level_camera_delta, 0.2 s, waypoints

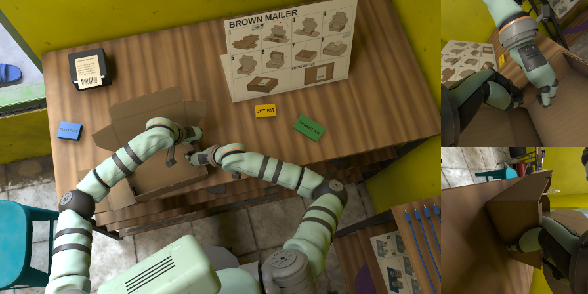R -54 1275 399, -11 83 55, -96 4 -26, 7, tips 12 34 105, 17 53 104, 4 54 104. L -71 1217 420, -10 99 7, -91 -6 -41, 0, tips 11 -31 104, 18 -38 103, 4 -36 101. Base. Camera 1296, 1 95 31, 100 -2 0

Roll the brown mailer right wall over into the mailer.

R500512502504500501493t502515495i500498500m500500500 L499509501498500501500t500496499i501495502m500495504 B500500500
